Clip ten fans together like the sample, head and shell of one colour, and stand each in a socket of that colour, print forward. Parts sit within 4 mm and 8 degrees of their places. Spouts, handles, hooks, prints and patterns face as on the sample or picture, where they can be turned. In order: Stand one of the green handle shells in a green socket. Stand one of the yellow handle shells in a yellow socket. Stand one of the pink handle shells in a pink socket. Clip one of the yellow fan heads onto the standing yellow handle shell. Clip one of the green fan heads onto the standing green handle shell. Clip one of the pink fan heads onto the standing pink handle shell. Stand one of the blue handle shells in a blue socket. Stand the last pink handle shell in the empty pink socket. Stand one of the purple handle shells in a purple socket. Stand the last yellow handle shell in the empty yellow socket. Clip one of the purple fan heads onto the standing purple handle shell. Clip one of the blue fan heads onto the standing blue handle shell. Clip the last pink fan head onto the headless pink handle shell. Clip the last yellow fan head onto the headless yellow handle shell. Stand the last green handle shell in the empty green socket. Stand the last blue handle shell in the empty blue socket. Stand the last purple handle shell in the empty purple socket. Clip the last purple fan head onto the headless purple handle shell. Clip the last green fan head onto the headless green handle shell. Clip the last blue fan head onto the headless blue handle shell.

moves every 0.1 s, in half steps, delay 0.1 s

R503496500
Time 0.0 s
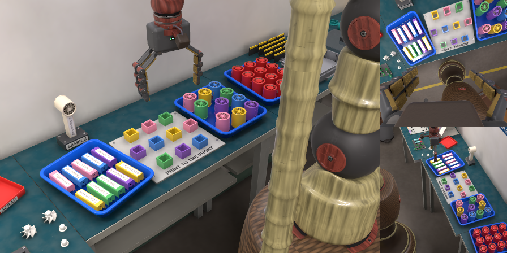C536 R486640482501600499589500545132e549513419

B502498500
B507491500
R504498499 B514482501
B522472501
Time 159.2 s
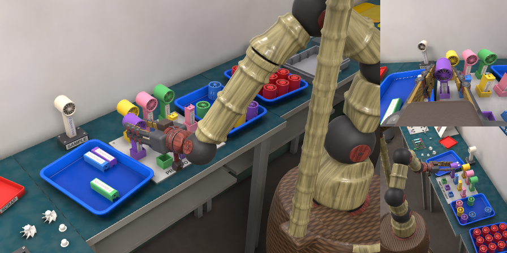C536 R461685506438528573576499565047e566582465

R504512499499500499500
R501512499
R503514500497500497500
R503516500
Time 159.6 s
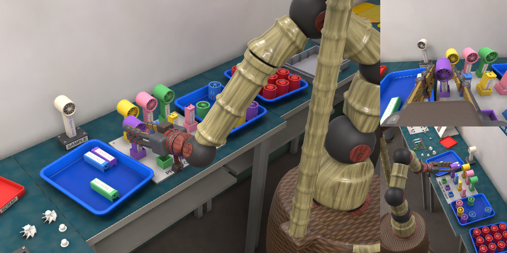C536 R461687506438528573576499565047e565583465

Re504512501
R503508500
R503498500500498500500
R503490500
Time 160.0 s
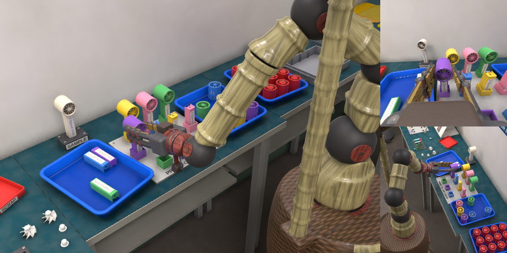C536 R461687506438528573576499565047e565583465

R506484500500500500500
R506484500
R504490499
hold
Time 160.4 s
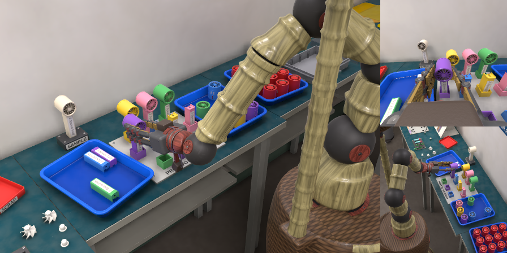C536 R461685506438529573576499565047e568582465

hold
hold
R503502500
R503508500500500500510
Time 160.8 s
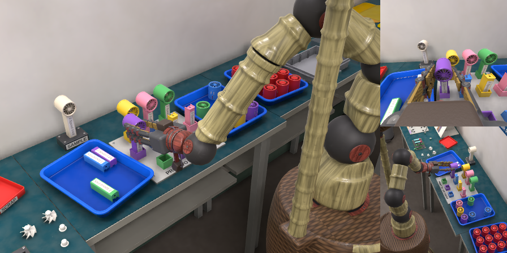C536 R461685506438528573576499565047e567582465

R501508499500500500507
hold
hold
hold
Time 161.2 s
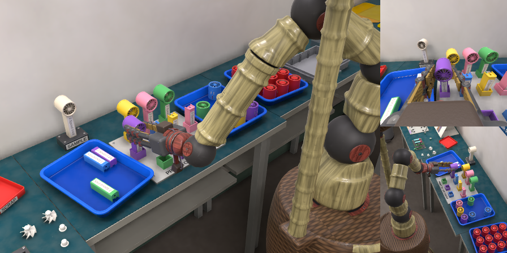C536 R461687506438528573576499565048e566583465

hold
hold
hold
hold
R514480486
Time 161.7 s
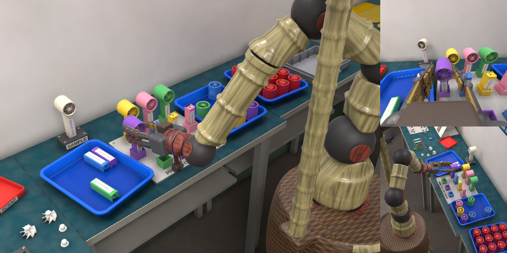C536 R461687506438529573576499565054e566583465

R526458475497502500500
R528424472487506501500
R526402486477510503500
R535410530465516504500
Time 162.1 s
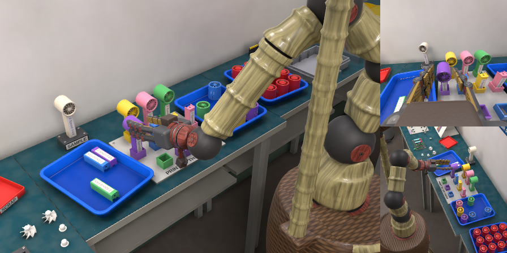C536 R465677502440532573578503563054e574578465

R549436575456522501500
R562474605449524503500
R566502612446526503500
R572520612445530501500
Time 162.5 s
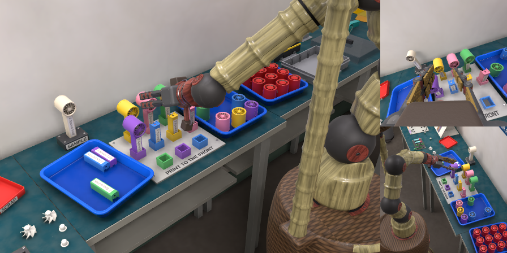C536 R475667518449554567586522547054e594570470

R569520609445532501500
R560518598450530501500
R555518587455526500500
R552516578458526497500
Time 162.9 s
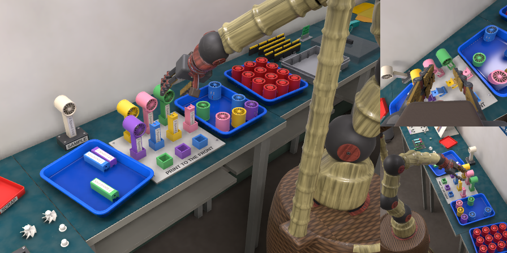C536 R489673542462579549592535514054e597563472

R551516577459526496500
R549516575459524496500
R555518587455524494500
R563520601448528493500
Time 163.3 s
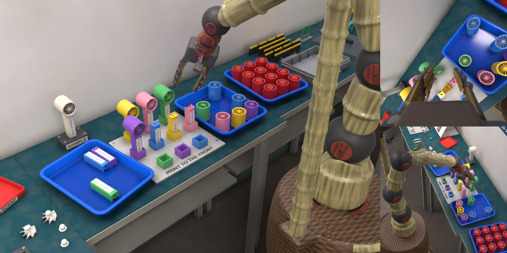C536 R497676556471590531594534490054e592561477

R567524611445528490500
R569524612448524490500
R567526608452520488500
R566526604458518488500
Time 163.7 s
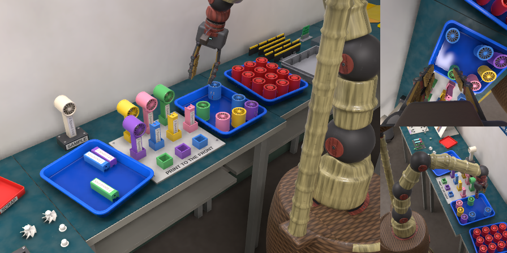C536 R511681579480598498591518463054e580566499

R559534591468514490500
R548540574476510493500
R529540544484506496500
R513534518492502497500
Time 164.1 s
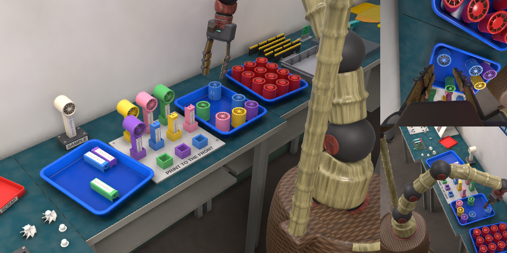C536 R521689597485596477588502452054e574577524

R504520501
R503506497501500499500
hold
hold
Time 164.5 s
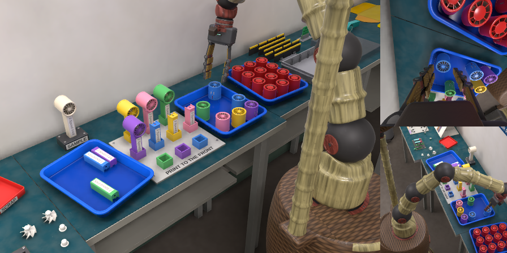C536 R522693598486596475588500452054e573581529

hold
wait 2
R501504499500510500500
R501514499501518499500
R501528499501516499500
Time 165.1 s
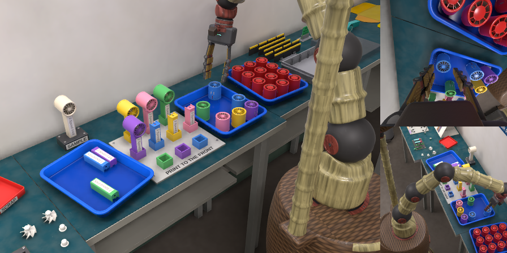C536 R522693598485596475586500450054e573581529

R501534499
R501532499
R503524500
R503512497
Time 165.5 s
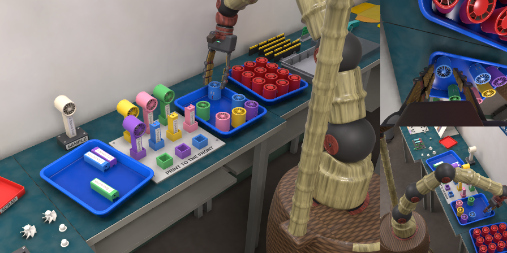C536 R522700598484596477583500444054e573582531

R503502497
hold
R501496499500500500486
hold
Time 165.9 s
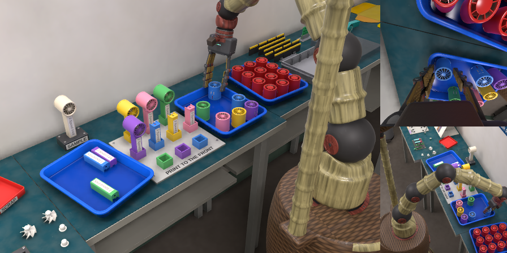C536 R522702598484596477583500444054e572583531

hold
hold
hold
hold
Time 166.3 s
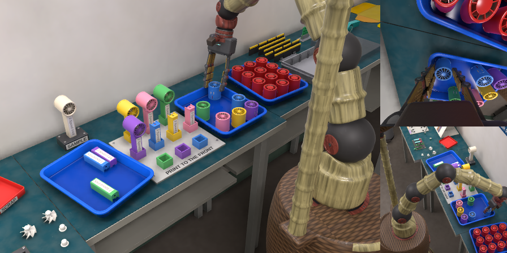C536 R522702598484596477583500444048e572583531

hold
hold
R503496500500500500490
hold
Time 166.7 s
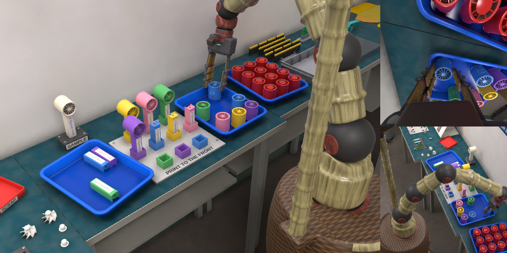C536 R522702598485596477583500444047e572583531

hold
hold
hold
hold
hold
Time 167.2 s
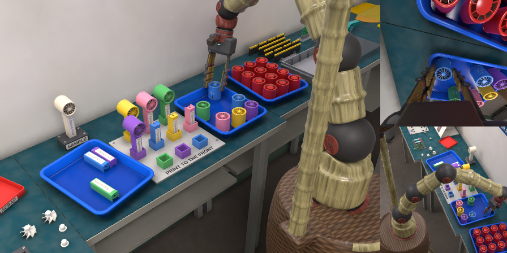C536 R522702598485596477583500444047e572583531

R501472499
R503444497501498501500
R499410490513494501500
R493394479525488500500
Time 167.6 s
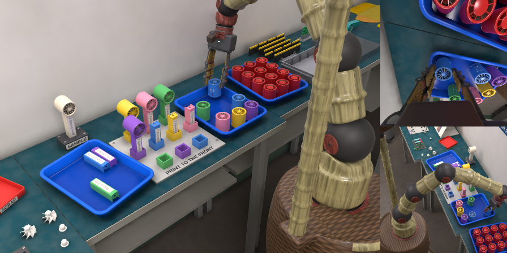C536 R522697598484596477583500444047e573581529

R476394456540480497500
R464412432550474496500
R451438413555470496500
R447456406558468496500
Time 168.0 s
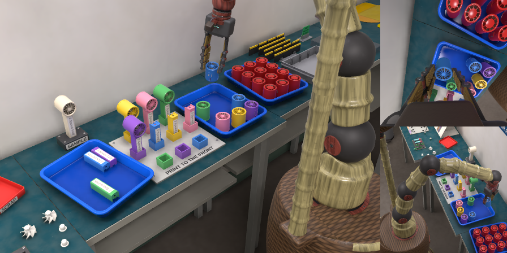C536 R517678590487599501589512457047e579568507

R445472402558464496500
R445478399558462496500
R445480399555464496500
R444480401552464499500
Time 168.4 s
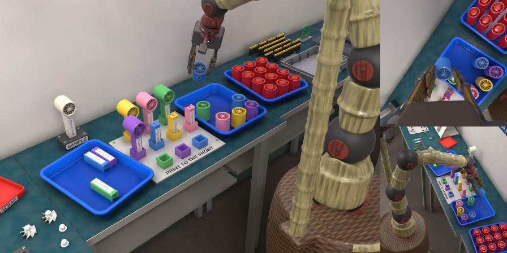C536 R504671568484589543597521492047e591562478

R444480401551464500500
R443480396549462502500
R438478392549462505500
R434478388549462510500
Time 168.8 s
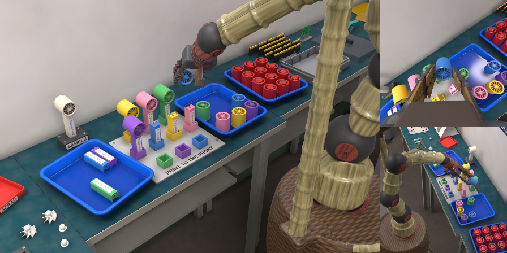C536 R492667546470568567595518525047e598565471

R431488385545464514500
R434512388538466519500
R447542406531468520500
R468570442524472519500
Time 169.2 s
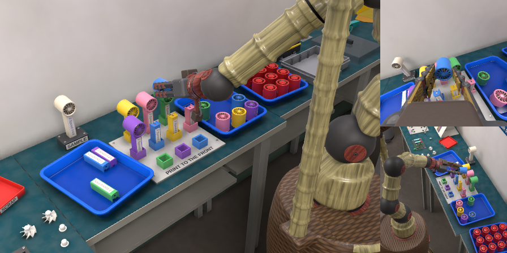C536 R480667525449544574586515550047e596570471

R486576474515480516500
R497560494508488511500
R503536503
hold
